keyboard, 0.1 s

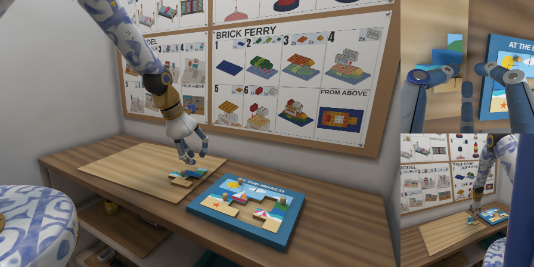R -18 255 633, 35 91 23, 57 -1 -82, 24, tips 0 -20 147, 18 10 146, -17 10 147. Base. Camera 350, 0 28 96, 100 1 0

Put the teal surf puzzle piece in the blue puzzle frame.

> a9 f5 w3 q2 j1
